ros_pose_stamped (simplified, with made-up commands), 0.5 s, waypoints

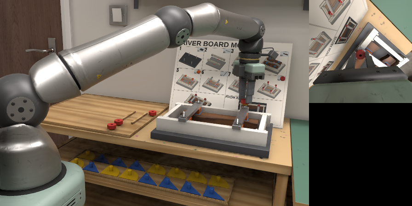R 634 -389 112, 0 0 -100, -76 -65 0, 28. Base. Camera -430 -472 375, 90 35 -27, 36 -93 2
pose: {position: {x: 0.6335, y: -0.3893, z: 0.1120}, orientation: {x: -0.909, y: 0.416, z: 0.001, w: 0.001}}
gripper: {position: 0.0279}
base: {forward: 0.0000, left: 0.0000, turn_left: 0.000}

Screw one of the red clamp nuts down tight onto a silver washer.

pose: {position: {x: 0.6333, y: -0.3898, z: 0.1051}, orientation: {x: -0.911, y: 0.412, z: 0.000, w: 0.001}}
gripper: {position: 0.0008}
base: {forward: 0.0000, left: -0.0002, turn_left: 0.000}
